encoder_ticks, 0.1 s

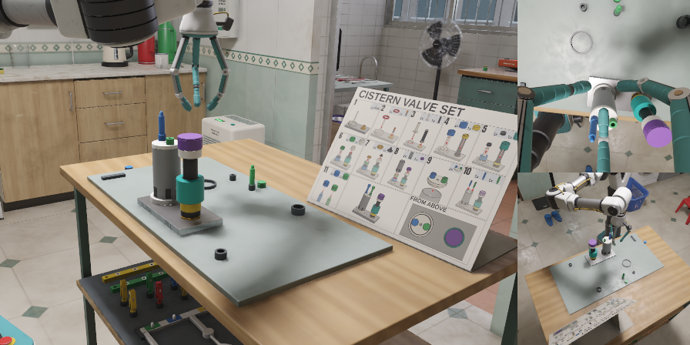R joints 63 88 -46 107 -87 104 -32, 394 -448 1033, 0 0 -100, -63 -77 0, 39, tips 0 -26 199, 23 13 199, -23 13 200. Torso joints 349. Base. Camera -410 -1215 1240, 76 57 -31, 61 -80 3
2769,3044,1520,3261,1056,3235,1687,39,0,-26,199,23,13,199,-23,13,200,349,0,0,2048

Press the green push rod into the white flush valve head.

2767,2942,1512,3116,962,3239,1831,39,0,-26,199,22,13,200,-22,13,200,349,0,0,2048
